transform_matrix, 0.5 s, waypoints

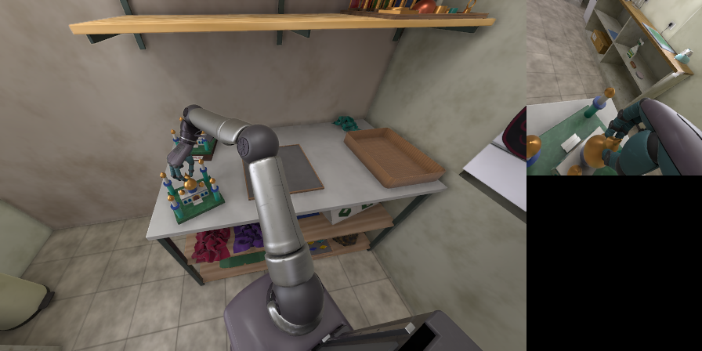R 593 150 968, -3 3 -100, -42 91 4, 14, tips 15 32 124, 23 60 125, 5 61 125, -10 40 62, -21 39 56. Base. Camera 15 115 1466, 62 -33 -71, -47 -88 0
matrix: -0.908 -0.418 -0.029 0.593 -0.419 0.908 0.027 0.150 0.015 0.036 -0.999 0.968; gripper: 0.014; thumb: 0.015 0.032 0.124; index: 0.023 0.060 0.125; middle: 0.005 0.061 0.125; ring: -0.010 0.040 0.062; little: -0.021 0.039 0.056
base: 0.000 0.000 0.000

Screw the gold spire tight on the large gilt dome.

matrix: -0.910 0.414 -0.001 0.593 0.413 0.910 0.038 0.150 0.017 0.035 -0.999 0.962; gripper: 0.000; thumb: 0.018 0.061 0.111; index: 0.021 0.047 0.120; middle: 0.005 0.047 0.118; ring: -0.010 0.041 0.057; little: -0.021 0.040 0.052
base: 0.000 0.001 0.000
